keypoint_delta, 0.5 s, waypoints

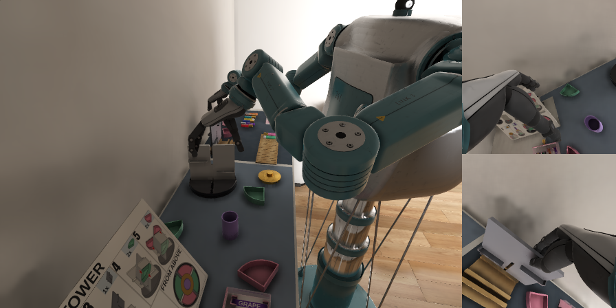R -88 482 1259, 0 100 0, -98 0 20, 2, tips 15 38 124, 24 55 126, 6 55 125. L -39 313 576, 0 100 0, 100 0 8, 96, tips 15 12 123, 23 -106 124, 6 -106 125. Base. Camera 1465, -1 49 87, 100 2 0

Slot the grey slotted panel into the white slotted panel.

R499406479497499501506500499t503523490i497487495m500491495 L500500500 B500500500
